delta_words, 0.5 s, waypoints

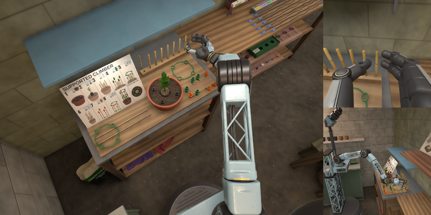R 157 1036 959, -56 21 80, 82 1 57, 24, tips 0 -28 175, 30 20 178, 0 19 178, -30 123 159. Base. Camera 2051, -3 90 43, 100 3 0

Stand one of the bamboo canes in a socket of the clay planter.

R down 1 away 4 tipaway 0 close 7t500505499i500499500m500500500r500496502 B500500500
